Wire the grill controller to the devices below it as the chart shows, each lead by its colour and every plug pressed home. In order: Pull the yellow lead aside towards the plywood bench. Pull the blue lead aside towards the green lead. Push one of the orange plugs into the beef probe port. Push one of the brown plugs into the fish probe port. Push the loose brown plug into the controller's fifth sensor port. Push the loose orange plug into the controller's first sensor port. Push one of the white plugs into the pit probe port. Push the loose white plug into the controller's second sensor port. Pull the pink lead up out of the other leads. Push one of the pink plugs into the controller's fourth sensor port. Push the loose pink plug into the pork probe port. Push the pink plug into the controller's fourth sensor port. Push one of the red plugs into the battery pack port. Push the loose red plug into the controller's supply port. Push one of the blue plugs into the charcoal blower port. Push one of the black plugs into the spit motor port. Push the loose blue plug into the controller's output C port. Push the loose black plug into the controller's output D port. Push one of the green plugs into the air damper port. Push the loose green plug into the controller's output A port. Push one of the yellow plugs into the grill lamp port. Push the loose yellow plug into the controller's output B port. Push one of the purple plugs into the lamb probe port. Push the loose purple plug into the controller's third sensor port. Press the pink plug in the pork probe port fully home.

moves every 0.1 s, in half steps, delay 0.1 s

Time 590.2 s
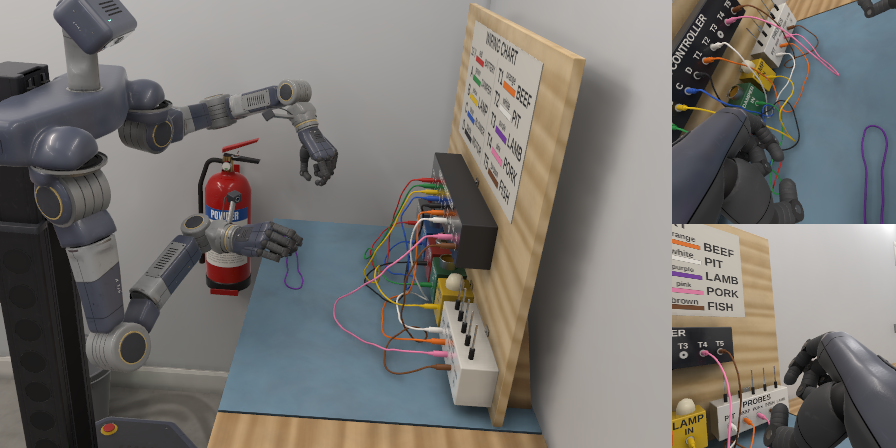C524 R490648544593536499526432432011t518528606i518566608m506544575r490540566l478539560e407682498 L493644627499600501430499572010t518471606i518435608m507457574r490460566l479461560e418618689

L468552602502474500500
L467554599502472500500
L467556599500470500500e415540504
L469558600500468500500e418536498
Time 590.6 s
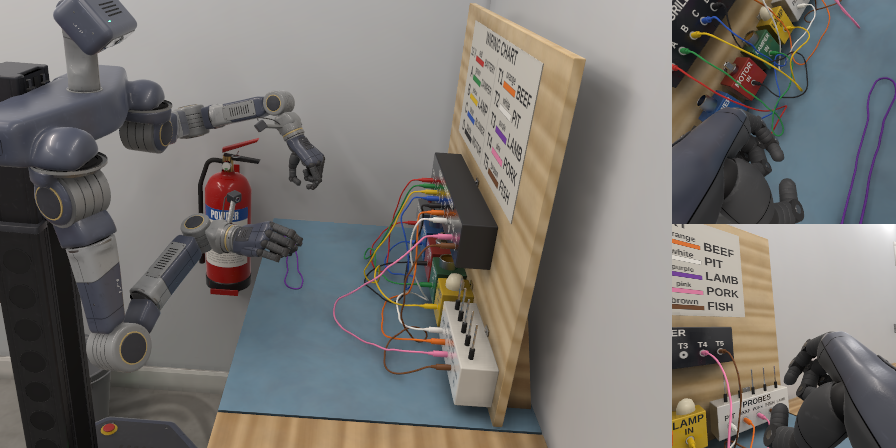C524 R490648544593536499526432432011t518528606i518566608m506544575r490540566l478539560e407682498 L487655647499600500418499558010t518471606i518435608m507457574r490460566l479461560e403625692

L469558600500466498500e418536492
L469562596502460498500
L472562590502454500500
L477556572500454500500
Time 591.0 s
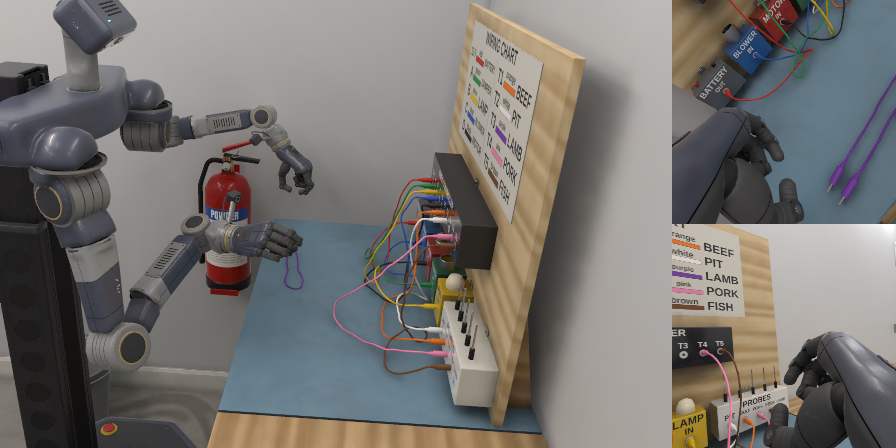C524 R490648544593536499526432432011t518528606i518566608m506544575r490540566l478539560e407682498 L481669669499600500405499532010t518471606i518435608m507457574r490460566l479461560e385634690

L481548552500458498500
L487538531502470498500e475516488
L493528515502484500500
L497516506502494500500
